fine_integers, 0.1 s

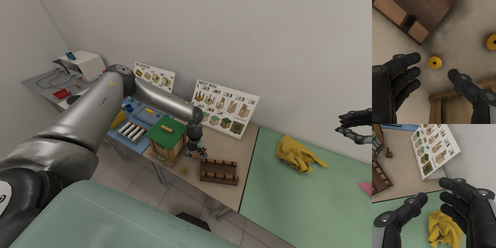R 562 -381 410, 52 62 -58, 85 -39 35, 17, tips 0 -18 145, 23 16 146, 0 16 146, -23 16 146. L 491 99 59, 6 -5 -100, -74 67 -7, 40, tips 0 30 145, 23 -28 147, 0 -28 147, -23 -28 147. Base. Head 20 48. Camera 129 24 727, 62 22 -75, 34 -94 0
56159,-38057,41028,-20840,-16052,-13238,1686,0,-1830,14481,2303,1626,14635,0,1626,14635,-2303,1626,14635,49103,9913,5926,-12659,28373,-1014,4003,0,2994,14506,2303,-2786,14680,0,-2780,14705,-2303,-2762,14681,0,0,0,3423,8422

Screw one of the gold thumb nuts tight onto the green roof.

56187,-38058,41014,-20847,-16056,-13238,1705,0,-1821,14488,2303,1661,14647,0,1661,14647,-2303,1661,14647,49166,9919,5206,-12661,28375,-1021,3999,0,3034,14509,2303,-2796,14674,0,-2789,14698,-2303,-2771,14674,2,7,1,3429,8421
